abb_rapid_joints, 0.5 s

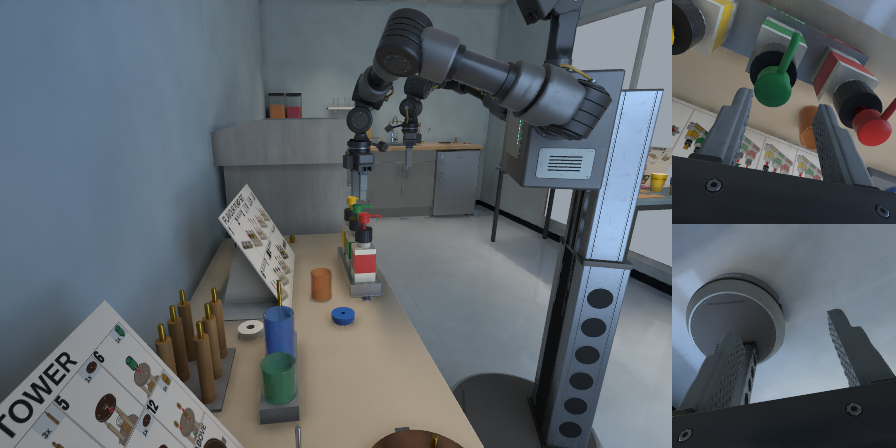R joints 124 44 -121 122 -72 17 156, 452 -311 300, 0 0 -100, 14 -99 0, 64. L joints 113 14 -120 94 -65 21 -158, 553 139 263, 0 0 -100, -56 83 0, 47. Torso joints 805. Base. Camera 331 1155 486, 26 -92 -29, -96 -27 -1
T_ROB_R: MoveAbsJ [124.1,43.9,-120.6,122.0,-72.5,17.1,156.0], vmax, fine, tool0;
T_ROB_R: g_MoveTo 64.2;
T_ROB_L: MoveAbsJ [113.3,14.2,-119.7,93.7,-65.0,21.0,-157.8], vmax, fine, tool0;
T_ROB_L: g_MoveTo 46.9;
Set_torso [804.7];
Set_base [0.0,0.0,0.0];

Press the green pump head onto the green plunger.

T_ROB_R: MoveAbsJ [124.0,44.1,-120.7,121.9,-72.4,17.0,155.9], vmax, fine, tool0;
T_ROB_L: MoveAbsJ [124.3,28.7,-118.2,109.5,-70.4,24.5,-158.4], vmax, fine, tool0;
